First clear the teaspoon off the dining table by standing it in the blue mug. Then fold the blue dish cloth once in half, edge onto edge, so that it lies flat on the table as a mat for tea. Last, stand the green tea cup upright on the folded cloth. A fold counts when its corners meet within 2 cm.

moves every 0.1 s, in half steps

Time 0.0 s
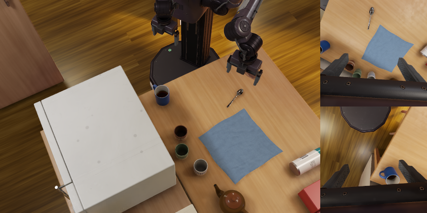C562 R484844523500600500584500445110e435746579 L563816449500600500584500445110e585749521

R499498502 L499498504500500500460
L499504504500500500460
L500514506500502500460e503502499
L500534511e509504504
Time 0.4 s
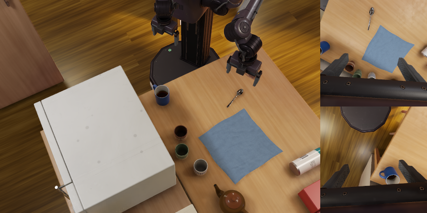C562 R484844523500600500584500445110e435746579 L563819449500600500583500445103e585750522

R500500504 L498556516501502498500e522514500
L499576521503504499460
L498590523503506499460
L498598523501506496468
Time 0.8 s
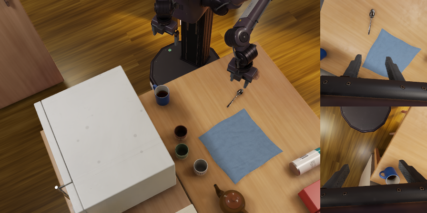C562 R484844523500600500584500445110e435746579 L563837453502600502581500442046e593755520

L497600525503506497500
L497596525503506499500
L499596525503506499500e518534475
L499598525501506498500
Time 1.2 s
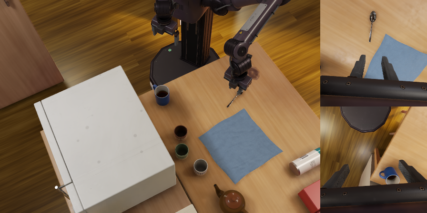C562 R484844523500600500584500445110e435746579 L562859458503600505579500438035e599764515

L497600525501506496500
L498598523503506497500
L500598523503506499500e511554459
L500590523503506499500
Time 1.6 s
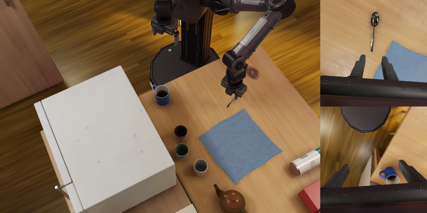C562 R484844523500600500584500445110e435746579 L562882463506600507576500435035e601774507

L499578521
L498558516501502498500
L498536510501502498500
L500516506
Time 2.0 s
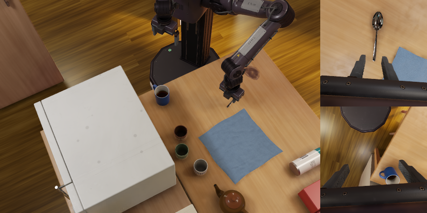C562 R484844523500600500584500445110e435745579 L562894465507599508575500433035e602781502

hold
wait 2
L499498502
hold
L499500502
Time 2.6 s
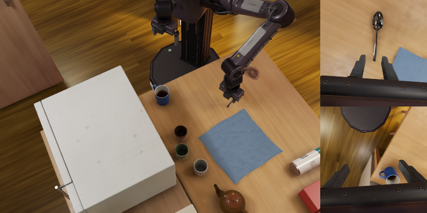C562 R484844523500600500584500445110e435745579 L562894465507599508575500433035e602782502

L501506503
L503516503497500501500
L504528501
L504536501497500501500
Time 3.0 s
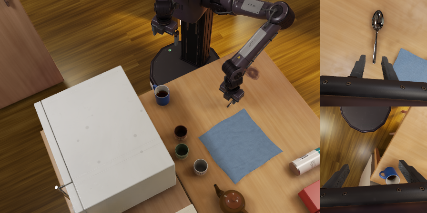C562 R484844523500600500584500445110e435745579 L562897465506600507574500433035e602784501

L502536501
L501528503
L499518502e493510489
L499510502
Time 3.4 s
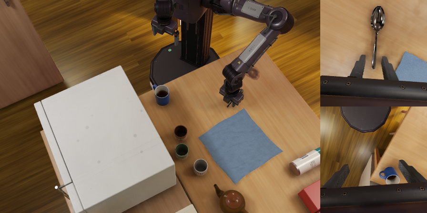C562 R484844523500600500584500445110e435745579 L563905465506600506575500433035e602788498

L499504502
hold
hold
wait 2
L500496506
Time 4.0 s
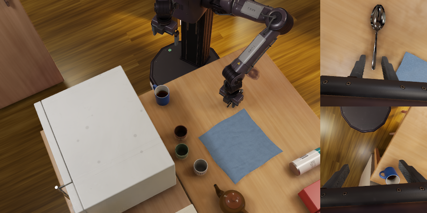C562 R484844523500600500584500445110e435745579 L562906465506600506575500433035e602788498

L500494506
hold
hold
L501498503500500500465
hold
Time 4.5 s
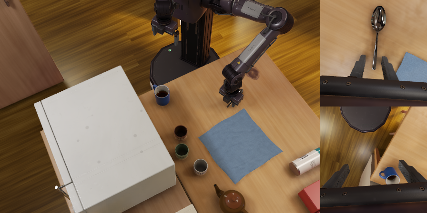C562 R484844523500600500584500445110e435746579 L562905465506600506574500433035e602788498

hold
hold
hold
L500498504
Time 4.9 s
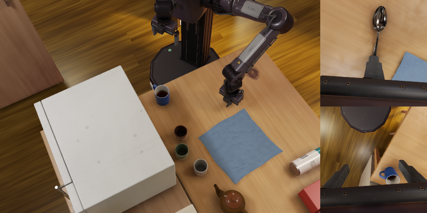C562 R484844523500600500584500445110e435745579 L562905465506600506574500433000e602788499

hold
R499498502
hold
hold
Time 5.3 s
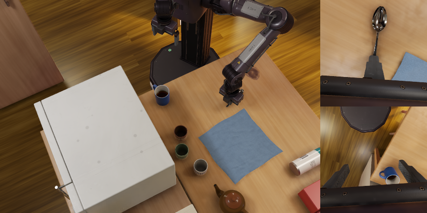C562 R484844523500600500584500445110e435745579 L562905466506600506574500433000e602788499

L499498502500500500526
hold
hold
hold
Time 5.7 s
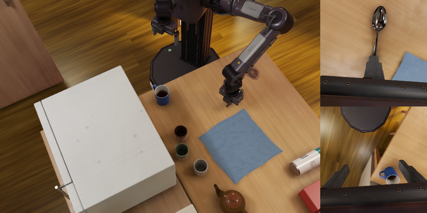C562 R484844523500600500584500445110e435745579 L562905465506600506575500433000e602788498

hold
hold
hold
hold
L501498503
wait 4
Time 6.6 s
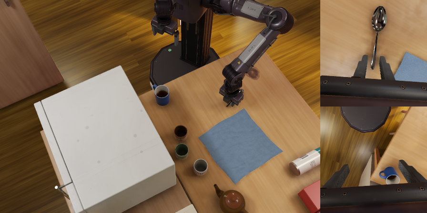C562 R484844523500600500584500445110e435745579 L562905465506600506575500433026e602788499

L499500502
L499504502
L501504503
L501504503
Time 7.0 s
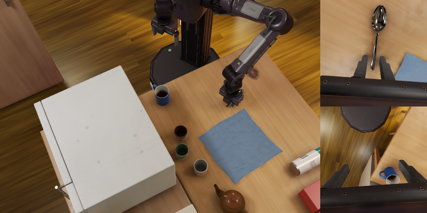C562 R484844523500600500584500445110e435745579 L562906465506600507575500433026e602789498

hold
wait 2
L499502504500500500474
hold
hold
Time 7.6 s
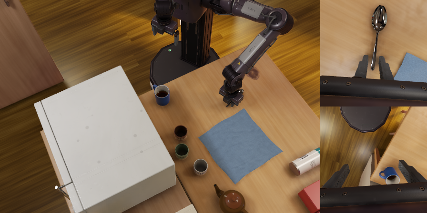C562 R484844523500600500584500445110e435745579 L562906465506600506574500433023e602789498

L501500503
hold
hold
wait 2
L501490503500502500500
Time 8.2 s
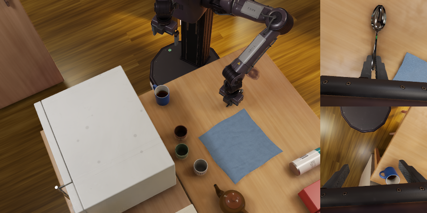C562 R484844523500600500584500445110e435745579 L562906465506600506574500433008e602789498

L500474504
L500448504497504501500
L500426504497508503500e499444532
L499406504496512511500e499422553
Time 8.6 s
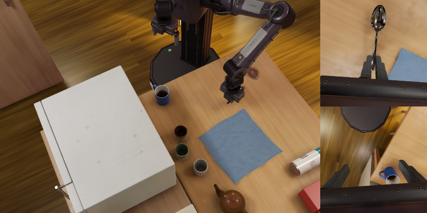C562 R484844523500600500584500445110e435746579 L563896466505600505572500430008e603781503

L492398504492514521500e510424576
L474400505489516528500e521446587
L453414506487520534500e523474577
L427436507487522534500e523498551
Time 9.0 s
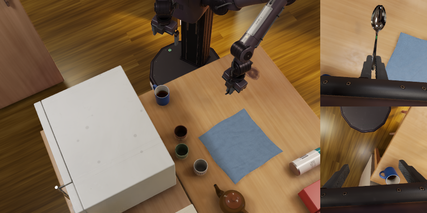C562 R484844523500600500584500445110e435746579 L557875466485599498562508422008e606768521

L407458510487520534500e522516525
L396468510487518534500
L396470510487520534500
L398470511487520534500
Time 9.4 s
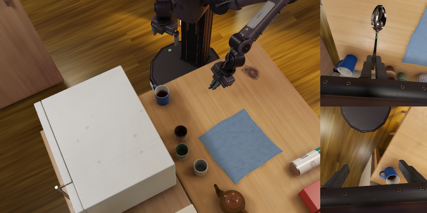C562 R484844523500600500584500445110e435746579 L535867468460591493546514412008e611773525

L400470512486520533500
L398470511485520535500
L397470513487520536500
L397470513487520534500
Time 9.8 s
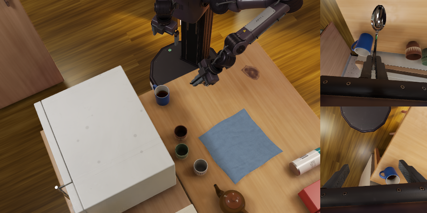C562 R484844523500600500584500445110e435746579 L515862470439579492530514406008e614783520

L398470511487518534500
L400470512487518534500
L398470511486520533500
L398470511486520533500
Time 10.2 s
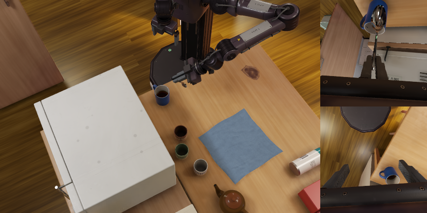C562 R484844523500600500584500445110e435746579 L493855472420560496512510401008e613800509

L401472512487518534500
L412482512489516528500
L428494509490512522500
L457508507493506512500
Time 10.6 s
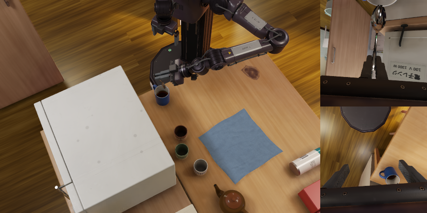C562 R484844523500600500584500445110e435746579 L470851474408538503497501400008e605825499

L487518506499502504500
L500512504
L501502503
hold
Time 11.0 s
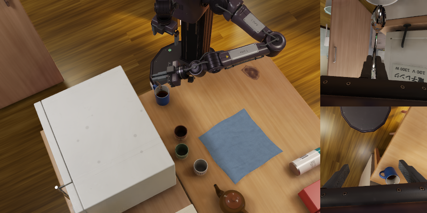C562 R484844523500600500584500445110e435746579 L468854474407537504496500400008e604828498

hold
hold
hold
L500506500
L501516498
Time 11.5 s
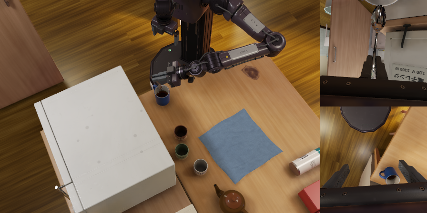C562 R484844523500600500584500445110e435746579 L468854474407537504496500400008e604828498

L502534501
L506550502
L507560503
L507564503
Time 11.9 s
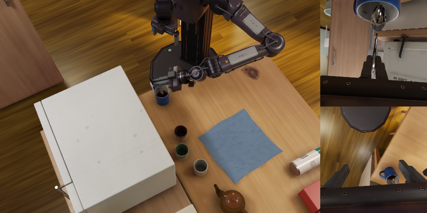C562 R484844523500600500584500445110e435746579 L469865474407537504496500400008e604830499

L506558502
L506550502
L503538503
L501526503
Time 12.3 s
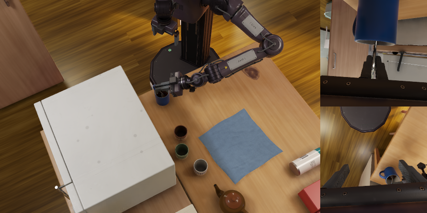C562 R484844523500600500584500445110e435746579 L471876474407537504496500400008e603834501

L501518503
L501514503
L501508503
hold
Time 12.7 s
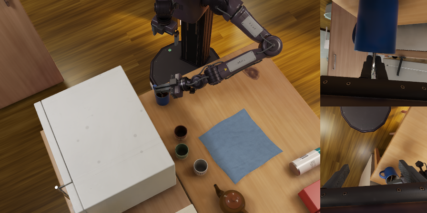C562 R484844523500600500584500445110e435746579 L471880474407537504496500400008e603836501

hold
hold
L499498502499500502517
hold
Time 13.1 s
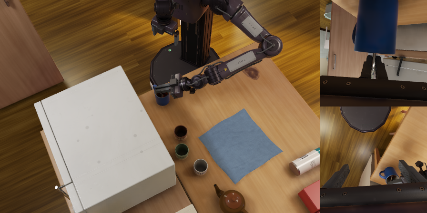C562 R484844523500600500584500445110e435746579 L471880473407536504496500400008e603836501

hold
hold
hold
hold
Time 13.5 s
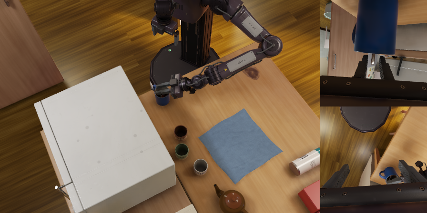C562 R484844523500600500584500445110e435746579 L471880473407536504496500400025e603836501

hold
hold
L506490502500500500483
L515478501
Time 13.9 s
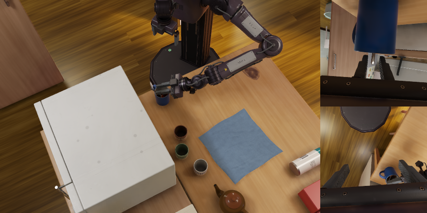C562 R484844523500600500584500445110e435746579 L471879473407536504496500400025e604835501

L529462498499500497500
L542452490500502496500
L554464469500504487500
L562484444500506478500
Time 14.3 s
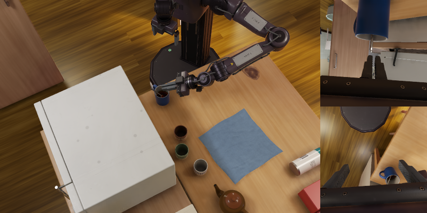C562 R484844523500600500584500445110e435746579 L480871470409541505495500400005e609822502

L560504426497508473500
L557522421497508469500
L558528424498508465500
L564530432498510465500
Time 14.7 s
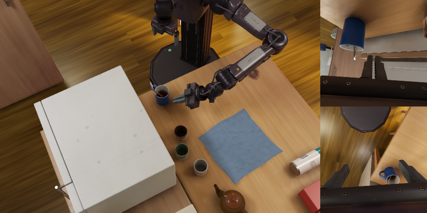C562 R484844522500600500584500445110e435746579 L494875452421560509489501401005e604825498

L570532439499510463500
L575534447498510461500
L581534455498512461500e455484460
L586534464498512461500e464470465
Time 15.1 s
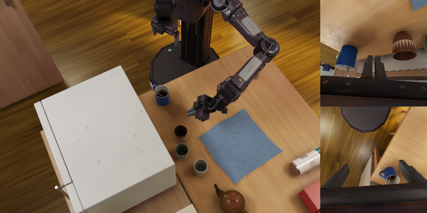C562 R484844523500600500584500445110e435746579 L508881441438578513483503402005e595826490

L586530475497510463500e475468476
L585530485496510464500e484460481
L589532491496508464500e490454486
L595530497496508464500e496456492
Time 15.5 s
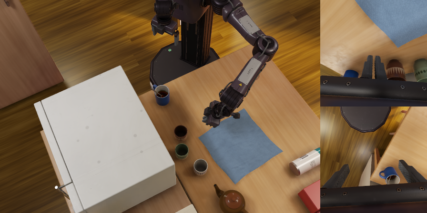C562 R484844523500600500584500445110e435746579 L527888435462591516477507403005e592817486

L597530509498510465500e500462496
L598530517498510465500e506470502
L589526520499508470500e509478505
L576522520499506474500e506486507
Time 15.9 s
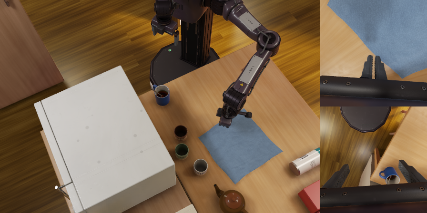C562 R484844523500600500584500445110e435745579 L551896437490598516472513405005e594810487

L556514517499504480500e505490504
L534508511499502487500e502494501
L517502506498502493500e498498499
hold
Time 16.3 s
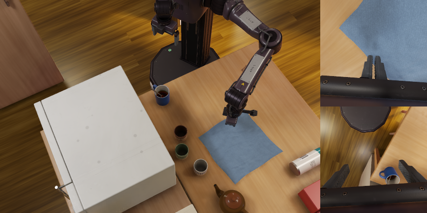C562 R484844523500600500584500445110e435745579 L560898439501599515472515405005e596809488

hold
hold
hold
L499510502
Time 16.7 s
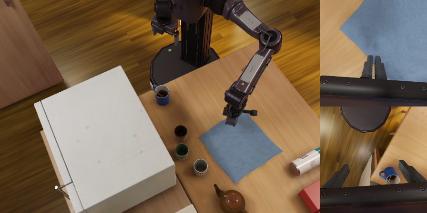C562 R484844523500600500584500445110e435745579 L560898439501599515471515405005e596809488

L500522500
Re503502497 L500526500e485496490
L500526500
L500520500
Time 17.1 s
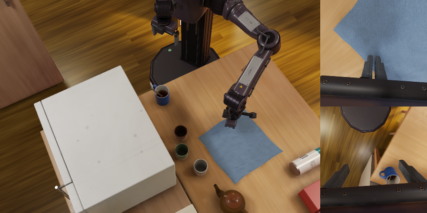C562 R484844523500600500584500445110e435746579 L560904439501599515471515405005e594809487

L501516503
hold
hold
hold
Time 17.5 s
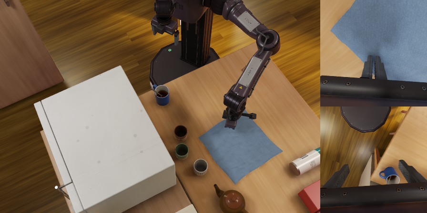C562 R484844523500600500584500445110e435746579 L560905439501599515472515405005e594809487

L495504513
L493502525
L488502543
L485502558
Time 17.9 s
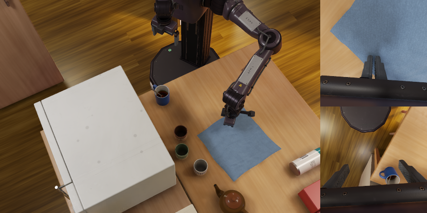C562 R484844523500600500584500445110e435746579 L558905443501599515471514405005e596809489

L484502566
L481502568
L481502568
L482502566
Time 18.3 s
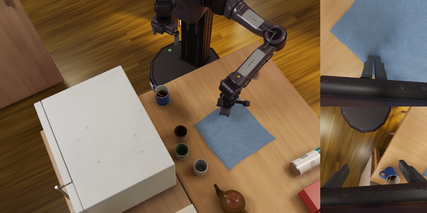C562 R484844523500600500584500445110e435746579 L554905456501599514471514405005e602810494

L482502566
L481502568
L481502568
L481504568
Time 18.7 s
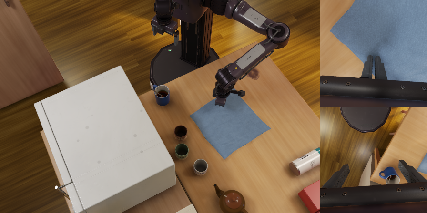C562 R484844523500600500584500445110e435746579 L550905470501599514471514405005e606811498

L482504566
L483504568
L483504568
L481504568
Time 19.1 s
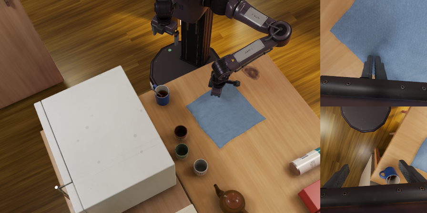C562 R484844523500600500584500445110e435746579 L547905481501599514471514405005e608812500

L481504568
L481504568
L482504566
L483504564
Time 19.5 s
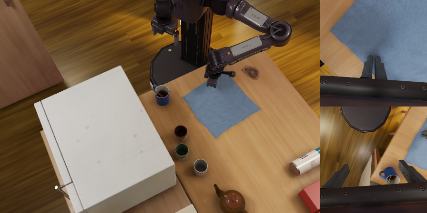C562 R484844523500600500584500445110e435746579 L542905496501599514472514405005e608812500

L487504551
L493504536
L497504520
hold
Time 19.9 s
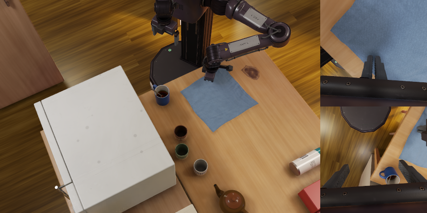C562 R484844523500600500584500445110e435746579 L540905503501599514471514405005e607813499

hold
R501504498499506497460 L500496506502500501520
R504512495499514497460 L500488504
R507520486498526495460 L500474500
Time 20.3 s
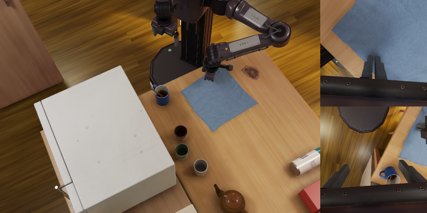C562 R485845522501600500581499441110e434747578 L540905504501599515471515405005e608812500

R510530478499540491500 L498462493499502497500
R512540473498550489500 L498460471497510497500
R514546467497556486460 L498466448494516498500
R515546465497560486460e486524474 L499482434491520496500e482484480
